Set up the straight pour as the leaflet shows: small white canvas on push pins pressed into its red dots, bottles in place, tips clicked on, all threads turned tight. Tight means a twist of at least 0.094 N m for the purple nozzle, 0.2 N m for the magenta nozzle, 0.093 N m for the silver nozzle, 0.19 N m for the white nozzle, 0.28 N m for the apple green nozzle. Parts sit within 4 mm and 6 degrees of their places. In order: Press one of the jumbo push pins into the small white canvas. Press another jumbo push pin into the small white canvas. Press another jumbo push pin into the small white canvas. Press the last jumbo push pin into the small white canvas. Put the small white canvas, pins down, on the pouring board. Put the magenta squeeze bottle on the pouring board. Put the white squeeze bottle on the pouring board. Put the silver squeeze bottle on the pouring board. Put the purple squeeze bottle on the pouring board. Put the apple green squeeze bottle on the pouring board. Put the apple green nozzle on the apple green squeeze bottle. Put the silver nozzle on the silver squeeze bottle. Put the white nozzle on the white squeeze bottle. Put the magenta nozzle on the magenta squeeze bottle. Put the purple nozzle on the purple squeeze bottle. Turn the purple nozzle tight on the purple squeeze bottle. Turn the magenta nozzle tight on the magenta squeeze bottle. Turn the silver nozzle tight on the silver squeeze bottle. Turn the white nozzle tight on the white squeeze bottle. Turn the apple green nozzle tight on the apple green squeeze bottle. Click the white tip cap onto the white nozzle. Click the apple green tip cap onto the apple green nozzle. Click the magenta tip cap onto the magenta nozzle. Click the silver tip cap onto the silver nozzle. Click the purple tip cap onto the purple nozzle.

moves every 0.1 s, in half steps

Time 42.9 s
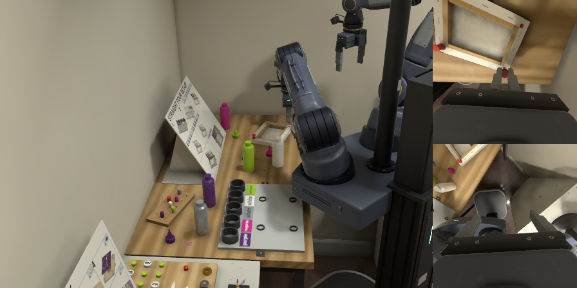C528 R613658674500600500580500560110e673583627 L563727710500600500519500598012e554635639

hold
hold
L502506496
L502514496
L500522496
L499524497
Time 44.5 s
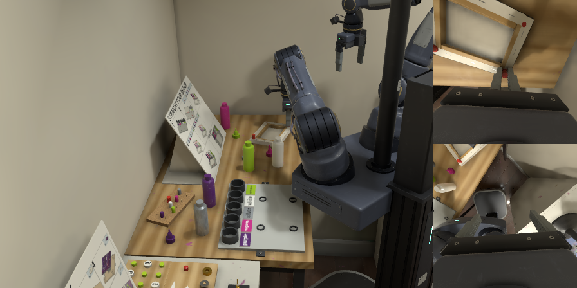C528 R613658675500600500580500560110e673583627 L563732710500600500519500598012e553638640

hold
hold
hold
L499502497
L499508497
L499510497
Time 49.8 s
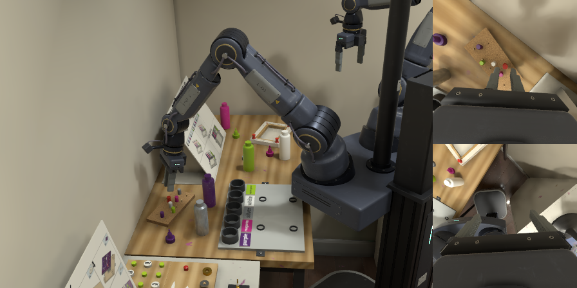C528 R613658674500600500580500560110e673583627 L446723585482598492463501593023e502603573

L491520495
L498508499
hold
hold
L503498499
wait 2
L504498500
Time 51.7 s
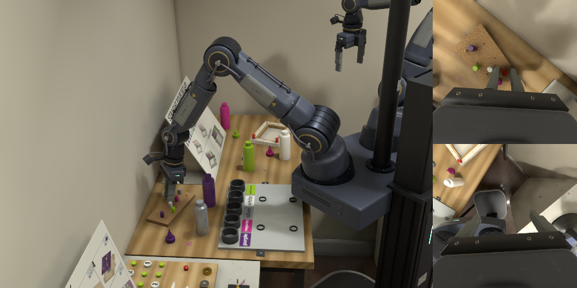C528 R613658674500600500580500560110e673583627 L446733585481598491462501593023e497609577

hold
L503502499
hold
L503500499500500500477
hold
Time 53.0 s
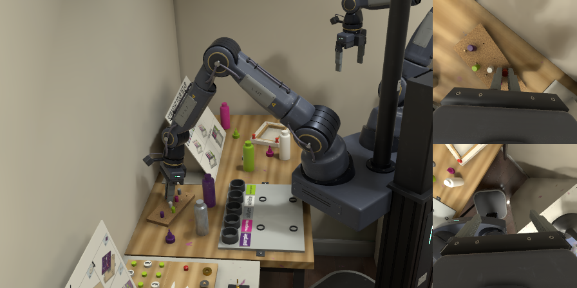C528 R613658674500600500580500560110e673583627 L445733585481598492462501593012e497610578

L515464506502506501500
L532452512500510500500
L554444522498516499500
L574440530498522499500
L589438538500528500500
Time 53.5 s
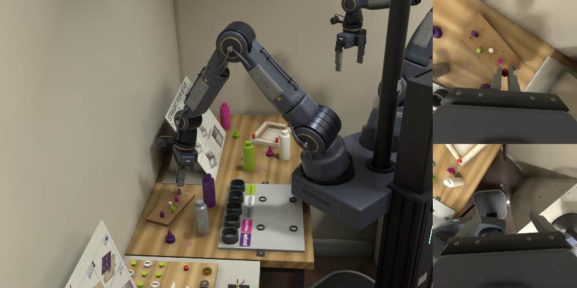C528 R613658674500600500580500560110e673583627 L458720591479598494475500597012e507599575

L593440538500530500500
L593444542500530500500
L592450549501532498500
L585466561499532497500
L583476574498532499500e529484502
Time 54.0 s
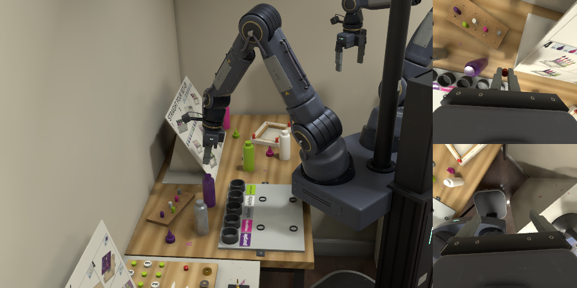C528 R613658674500600500580500560110e673583627 L478709602479598500500500600012e523587571

L579486585500534500500e519492519
L573492589500534500500e515498531
L575496594501534498500
L575496594501534498500
L575500594503534499500
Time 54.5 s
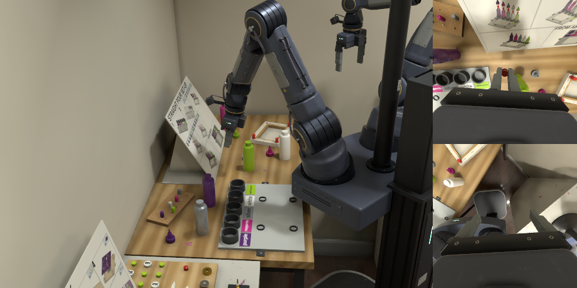C528 R613658674500600500580500560110e673583627 L499706628480598506533501595012e527587579

L570506594500534500500
L567514596500534500500
L562520596500534500500
L560522595503532499500
L560522595503532499500
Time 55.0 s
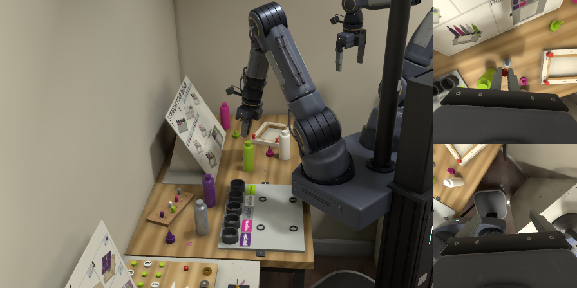C528 R613658674500600500580500560110e673583627 L516711653483598512559501581012e530592596

L557522598502532501500
L553520601500534500500
L548520605501534498500
L543518607501534498500
L540518607502534501500
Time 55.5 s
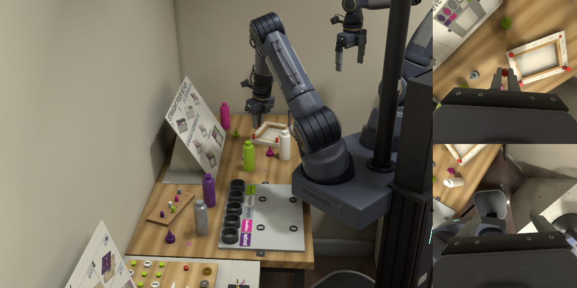C528 R613658674500600500580500560110e673583627 L528717681488598516580500560012e532603613

L539518609502534501500
L538518608503534499500
L538518611503534499500
L538518608502534501500
L536518603502532501500
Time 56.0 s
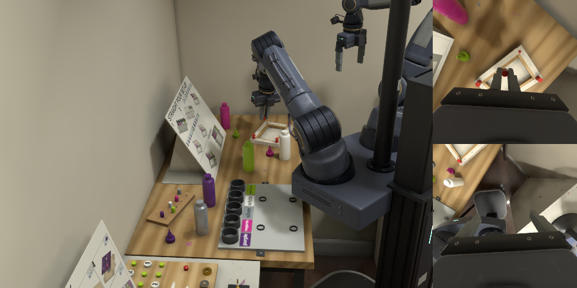C528 R613658674500600500580500560110e673583627 L538722709493598519594501533012e534622629

L531522587502526501500
L523524564503520499500
L513522536503512499500
L505516516502506501500
L501508503
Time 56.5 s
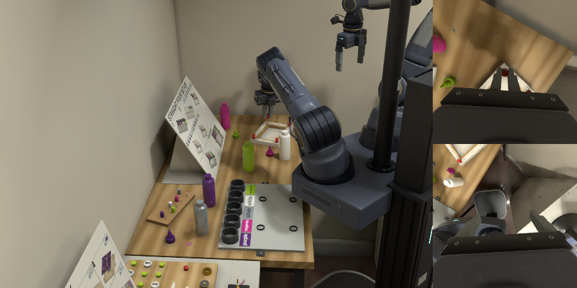C528 R613658674500600500580500560110e673583626 L542727721495598520598500521012e538638637

hold
L499498497
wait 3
L499498497
L497498496
hold
hold
L499498497
hold
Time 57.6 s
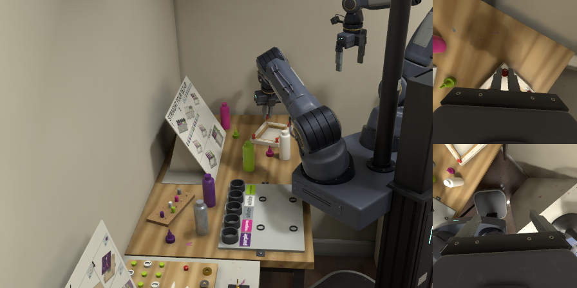C528 R613658674500600500580500560110e673583627 L542727721495598521598501521012e539638637

L499502497
L498508495
L498516495
L498522495
L500524496
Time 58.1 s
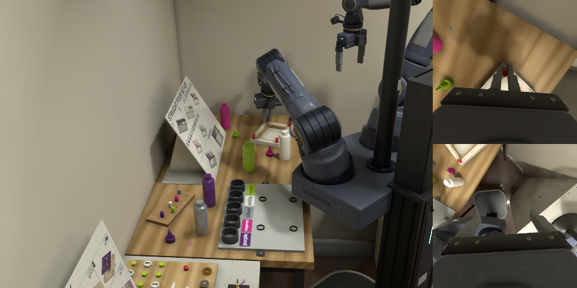C528 R613658674500600500580500560110e673583627 L541731721495598521598500521012e538640638

L500524496
L500526496
L500528496
hold
L498514495
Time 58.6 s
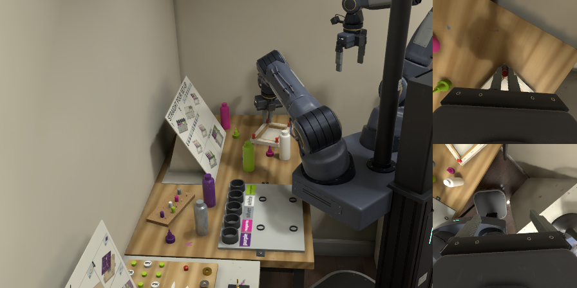C528 R613658674500600500580500560110e673583627 L541732721495597522598500521012e539641638

L498506495
L498496495
L498488495
L500482496
L502482496
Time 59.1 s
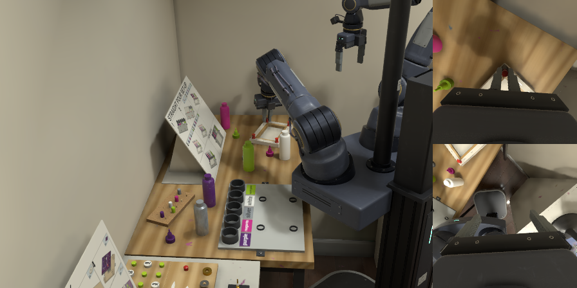C528 R613658674500600500580500560110e673583627 L541731721495598521598501521012e538640638

hold
hold
hold
L499502497
L499506497
L499510497
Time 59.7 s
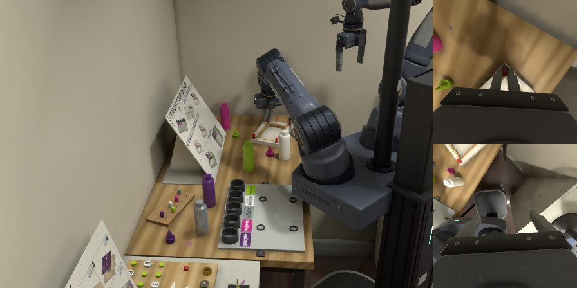C528 R613658674500600500580500560110e673583627 L541731721495598521598500521012e538640638

L499508497500500500512
L499504497
L499500497
hold
hold
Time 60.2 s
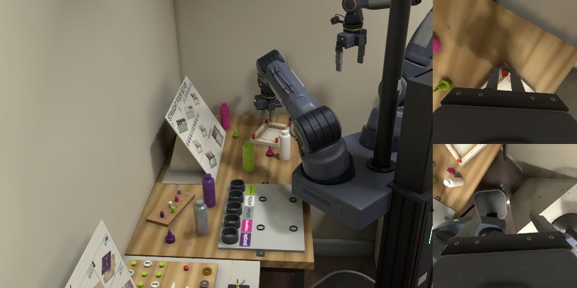C528 R613658674500600500580500560110e673583627 L541732721495598521598501521024e539641638

hold
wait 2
L499492497e492502498
L499482493500498500500
L497470480498488499500
L493460462495478497521
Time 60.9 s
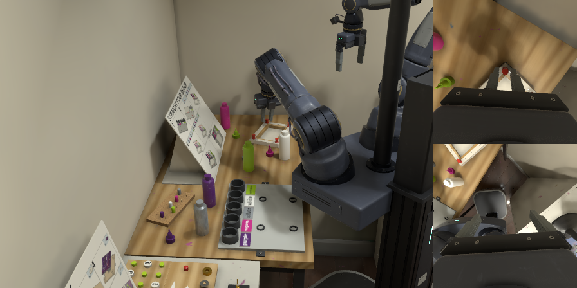C528 R613658674500600500580500560110e673583627 L541729719495598520597500524024e537638637

L490460438492462494500
L486464416489448492500
L483476400487438491500
L484482394487432491500
L485490392488432489500
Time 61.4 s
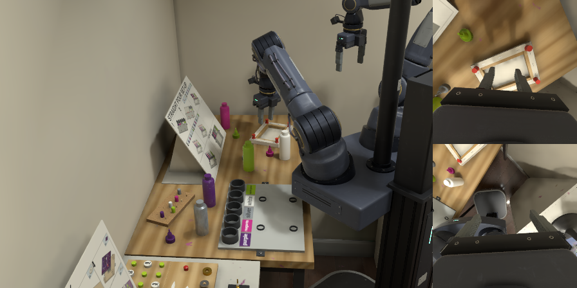C528 R613658674500600500580500560110e673583627 L538722701495599510580498560044e534621628

L486492398488436489500
L489502419490450490500
L493508444492466494500
L495514468495480497500
L499512486
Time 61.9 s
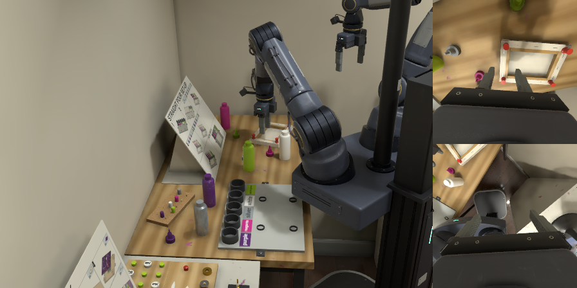C528 R613658674500600500580500560110e673583627 L536722681500600501546499589045e532613622

hold
hold
hold
L499508497
L498520499
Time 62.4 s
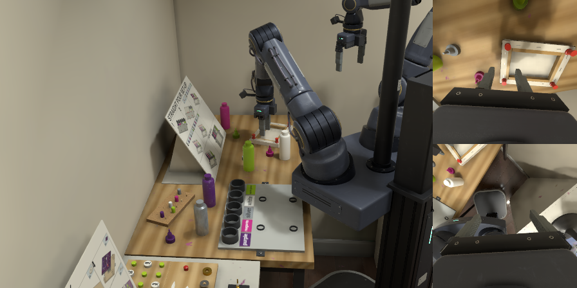C528 R613658674500600500580500560110e673583627 L535725681500600500545500589045e532614622

L498534499
L500542500
L501542498
L501536498
L501524498
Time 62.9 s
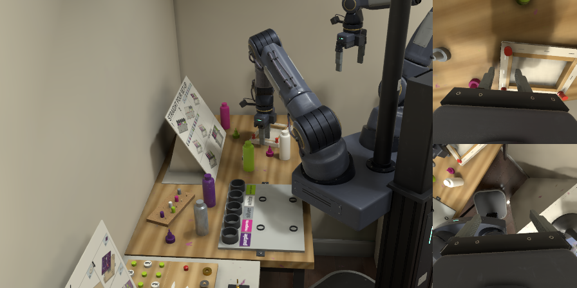C528 R613658674500600500580500560110e673583627 L535735681500600500545500589045e531619626

L501514498
L501506498
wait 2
L499498497500500500460
L499498497500500500460
L501500498500500500460
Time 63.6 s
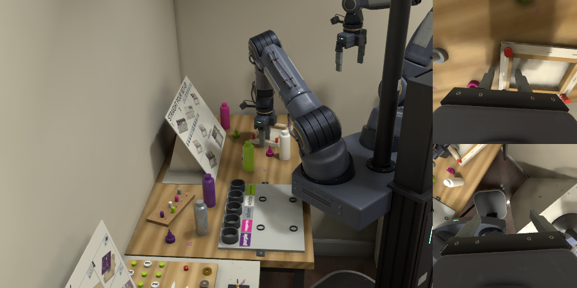C528 R613658674500600500580500560110e673583627 L535736681500600500545500589045e532621627

L501500498
L501498498502500501462
L499498497
hold
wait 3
L501492498
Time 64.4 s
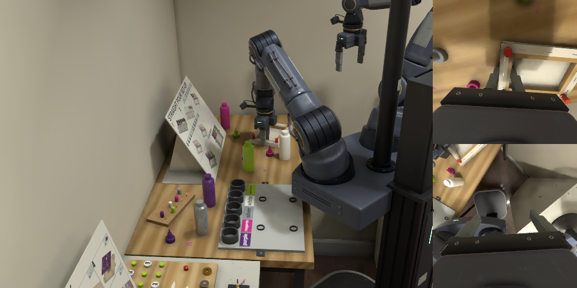C528 R613658674500600500580500560110e673583627 L535736681500600500545500589025e532621627

L501482498
L501462498
L501442498e492470477
L500420500
L498406499
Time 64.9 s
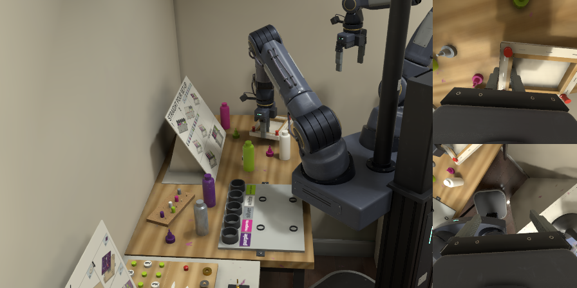C528 R613658674500600500580500560110e673583627 L536726681499600500545500589025e531614623

L498396499
L501398498
L501402498
L501418498
L499440497
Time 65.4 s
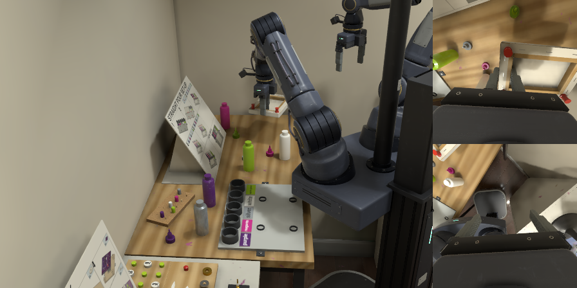C528 R613658674500600500580500560110e673583627 L536703681499600501545500589025e533603613

L499460497
L501480498
hold
hold
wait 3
L499500497
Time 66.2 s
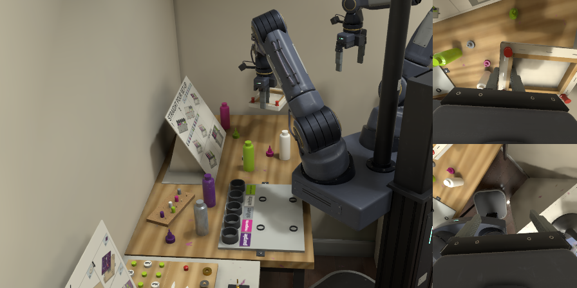C528 R613658674500600500580500560110e673583627 L536696681500600500545500589025e533601611

hold
hold
hold
B498500503
B492500511
B483499522
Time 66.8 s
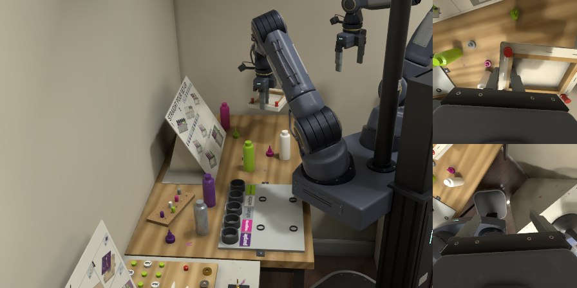C528 R612658674500600500579500561110e673583626 L535697680500600500544500590025e533601610

B474499534
B465498545
B457498556
B450497565
B445496572
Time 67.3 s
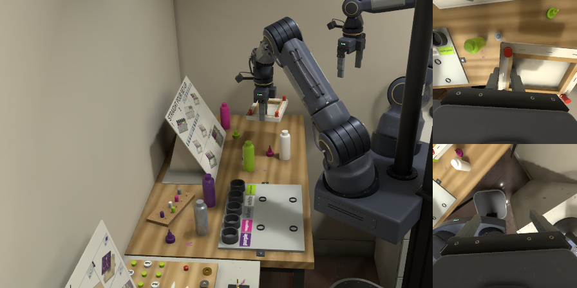C528 R609658659500600500568500574110e677583622 L532697651499600500528500596025e542601582

B441495578
B437495582
B437495582
B436494584
B439495580
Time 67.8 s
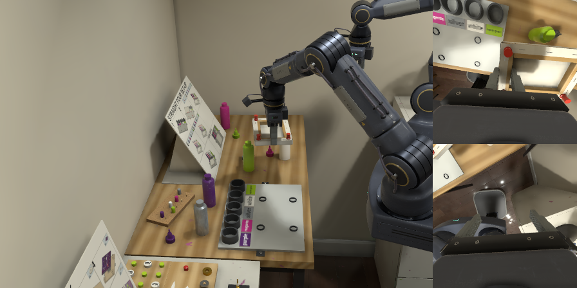C528 R609658633500600500544500590110e684583618 L537696604499600500500500600025e566601541

B441495577
B446496571
B452497563
B458498555
B466498544
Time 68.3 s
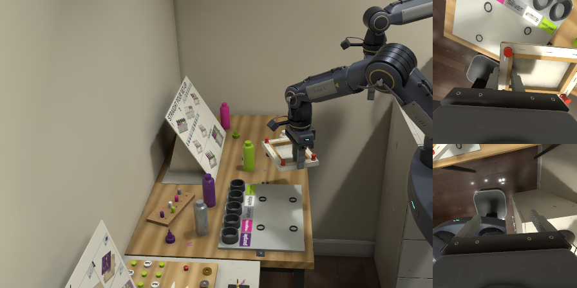C528 R615658612500600500521500598110e691583615 L552697566499600500476500597025e595601512

B475499533
B484500521
B492500510
hold
hold
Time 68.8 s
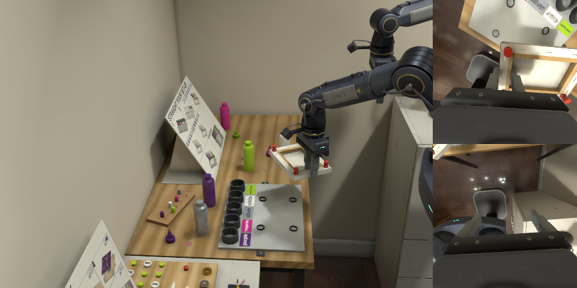C528 R617658606500600500514500599110e693583615 L557697556499600500469500595025e604601505

hold
hold
hold
R495504493499504502500 L494498490
R485512485497508505500 L483500482500498500500
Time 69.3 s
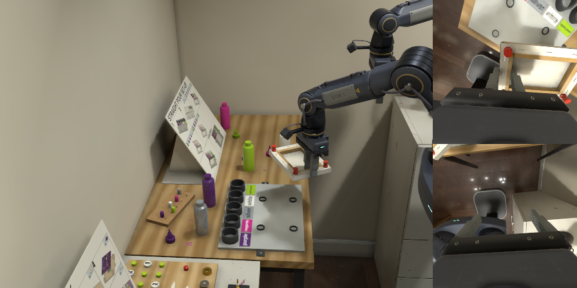C528 R617659606500600500515500599110e693583615 L557697556499600500469500595025e604601505

R469524472494516511500 L466500466500496500500
R457532461492522516460 L455502453500496500500
R447540454487526520460 L439502440503494499500
R443544449483528523460 L433504435503494499500
R440544448479528523500 L434502436500494500500
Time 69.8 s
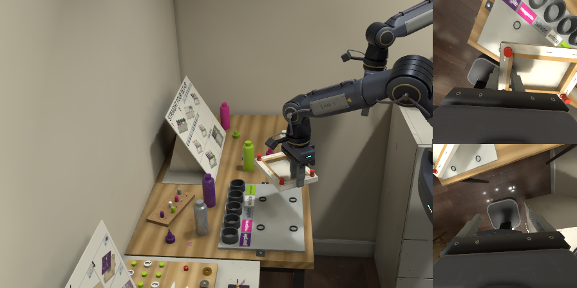C528 R605668597486599492533512594100e686582616 L544698544500600500465500594025e599605500

R440542448477526526460 L445502446500496500500
R440542450473526529464 L462500462500496500500
R441542448470524531500 L477500474
R438540447464524533500 L489498487
R439536449463524535500
